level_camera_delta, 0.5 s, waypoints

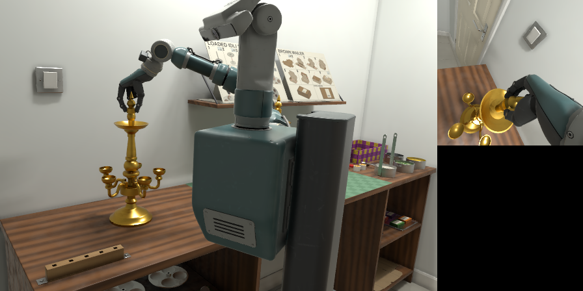R -288 138 1187, -2 100 -1, -96 -1 26, 21, tips 10 27 124, 24 61 124, 7 65 125, -10 40 60, -21 39 54. Base. Camera 534, 1 21 98, 100 -5 0

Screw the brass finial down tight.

R500500501500540500484t512531488i497487496m499482492r500501497l500501498 B500500500
